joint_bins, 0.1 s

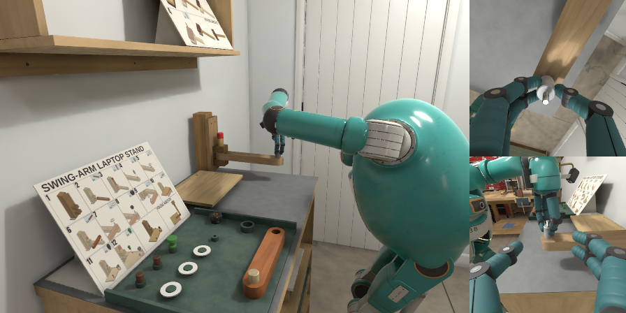R joints 49 56 -6 79 136 -92 18, 488 -229 177, -12 98 -17, 99 12 0, 70, tips 0 -44 145, 12 42 147, -12 43 147. L joints 113 18 -66 72 90 -99 -164, 475 -107 142, 2 0 -100, 47 -88 1, 16, tips 0 17 144, 12 -16 146, -12 -17 146. Torso joints 439. Base. Camera 39 1124 510, 45 -85 -29, -89 -46 -3

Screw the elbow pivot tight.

128 128 128 128 128 128 128 142 128 128 128 128 128 128 128 128 128 128 128 128 128 128 128 126 4 128 131 130 128 126 129 128 125 129 128 128 128 128
